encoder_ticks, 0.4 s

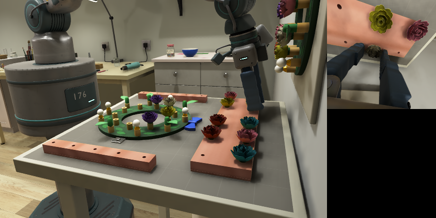R joints 1 63 58 11 47 -16, 811 25 838, 22 14 -97, -15 98 11, 43. Torso joints 165. Camera 942 -617 1024, -52 80 -31, 84 53 -5
2057,2765,2705,2176,2579,1870,43,165

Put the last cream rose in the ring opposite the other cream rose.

2058,2770,2703,2177,2577,1867,43,165
